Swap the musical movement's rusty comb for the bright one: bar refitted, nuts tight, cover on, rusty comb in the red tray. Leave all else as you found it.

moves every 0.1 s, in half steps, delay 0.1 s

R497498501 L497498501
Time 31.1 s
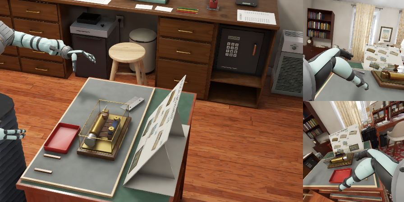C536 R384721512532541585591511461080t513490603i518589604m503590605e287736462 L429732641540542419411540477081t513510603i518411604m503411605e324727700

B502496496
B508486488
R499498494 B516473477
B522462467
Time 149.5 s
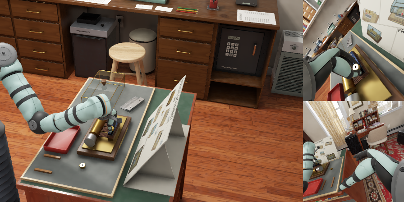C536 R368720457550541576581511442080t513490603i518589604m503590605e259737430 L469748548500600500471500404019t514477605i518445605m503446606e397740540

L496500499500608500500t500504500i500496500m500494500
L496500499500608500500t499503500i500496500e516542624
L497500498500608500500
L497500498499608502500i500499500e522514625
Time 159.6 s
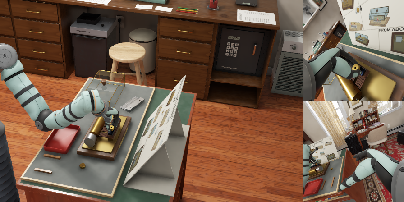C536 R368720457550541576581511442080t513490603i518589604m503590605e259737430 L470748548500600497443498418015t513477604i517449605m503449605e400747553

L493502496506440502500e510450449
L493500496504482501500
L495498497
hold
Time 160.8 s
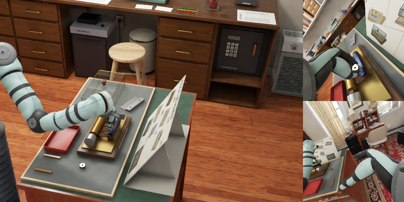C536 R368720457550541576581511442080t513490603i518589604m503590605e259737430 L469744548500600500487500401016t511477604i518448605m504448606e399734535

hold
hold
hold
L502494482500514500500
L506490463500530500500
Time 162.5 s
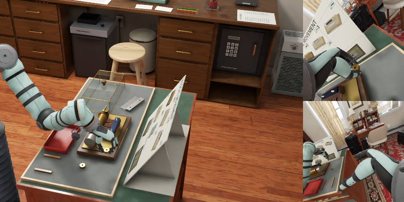C536 R368720457550541576581511442080t513490603i518589604m503590605e259737430 L467749513500600501400500507016t512477604i517448605m503448605e401747556

L453516476499576502500e508514568
L451518479499576502500e506512562
L448518484499578502500
L446518488499578502500
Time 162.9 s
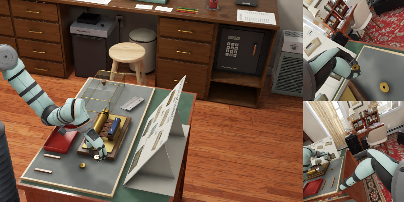C536 R368720457550541576581511442080t513490603i518589604m503590605e259737430 L457752508501600501421500561016t512477604i517448605m503448605e402750567

L443518488498576503500
L441518491498576503500
L437520494499578502500e498504532
L433524496499576502500e494506523
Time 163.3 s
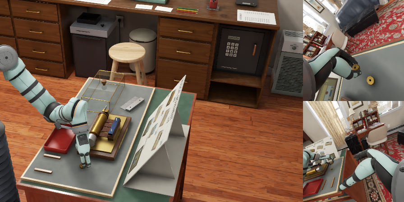C536 R368720457550541576581511442080t513490603i518589604m503590605e259737430 L445756506501600500468500595016t512477604i517448605m503448605e403751574

L435524497501568503500e494506523
L439526498502556501500e494508520
L455528499500538500500
L472528498499524502500
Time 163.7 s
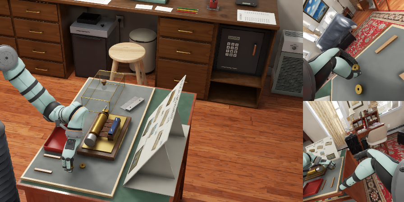C536 R368720457550541576581511442080t513490603i518589604m503590605e259737430 L432762505501600500518500598016t512477604i517448605m503448605e401753576

L487524498t499491498i500504499m501505498
L496520499t499493498i500503499
L497512501502500501500
hold
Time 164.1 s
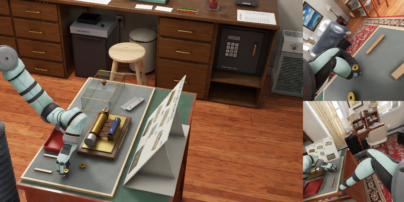C536 R368720457550541576581511442080t513490603i518589604m503590605e259737430 L429766505500600500528500596016t512477604i517448605m503448605e399755576

Lt500492498m500504498
hold
Lt500494499i500502500m500503499
Lt500498500i500501500m500501500
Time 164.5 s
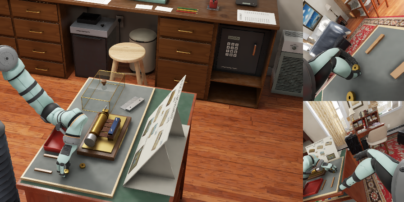C536 R368720457550541576581511442080t513490603i518589604m503590605e259737430 L429767505500600500528500596017t512477604i518448605m504448605e399755576

Lt500501500i500499500m500499500
Lt500501500m500499500
Lt500502500i500498500m500498500
Lt500502500i500497500m500498500
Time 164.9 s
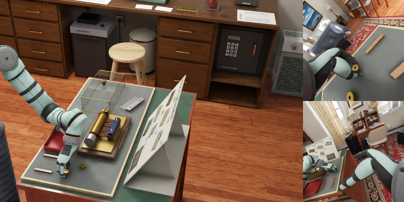C536 R368720457550541576581511442080t513490603i518589604m503590605e259737430 L429767505500600500528500596020t512479605i518447605m504447606e399755576

Lt500506500i500494500m500493500
Lt501505500i500493500m500492500
Lt501503500
hold
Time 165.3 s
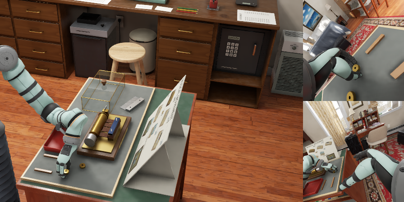C536 R368720457550541576581511442080t513490603i518589604m503590605e259737430 L429767505500600500528500596029t512483605i518442605m504441606e399755576

Li500498500
hold
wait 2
Le509494526
L497500498e529480546
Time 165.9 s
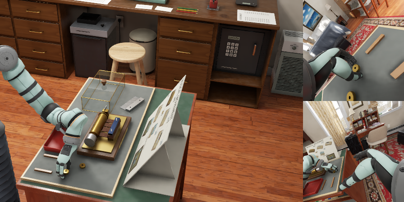C536 R368720457550541576581511442080t513490603i518589604m503590605e259737430 L429767505500600500528500596034t512484604i518438605m504438606e399755576

Le543468558
Le544462561
Le541458557
L498500499e526470544
